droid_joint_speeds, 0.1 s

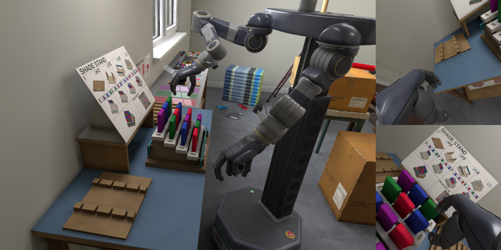R joints 45 100 -103 122 45 -79 100, 473 -170 250, 15 -6 -99, 96 -22 16, 50, tips 15 14 124, 23 79 125, 7 79 125, -10 40 66, -21 39 60. L joints -6 35 44 100 4 -101 -48, 503 329 182, 0 0 -100, -98 21 0, 58, tips 15 -10 124, 24 -84 126, 7 -83 126, -10 -40 66, -21 -39 60. Torso joints 623. Base. Camera 860 795 644, -35 -81 -47, -92 38 5

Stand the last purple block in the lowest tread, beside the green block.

[1.22, -0.24, 0.13, -0.02, 0.31, 1.02, -1.58, 0.48, 0.000, 0.000, 0.000, 0.000, 0.000, 0.000, 0.000, 0.000, 0.000, 0.000, 0.000, 0.000, 0.000, 0.000, 0.000, 0.01, 0.01, 0.00, -0.01, 0.00, 0.00, 0.00, 0.39, 0.000, 0.000, 0.000, 0.000, 0.000, 0.000, 0.000, 0.000, 0.000, 0.000, 0.000, 0.000, 0.000, 0.000, 0.000, -0.003, 0.000, 0.000, 0.00]
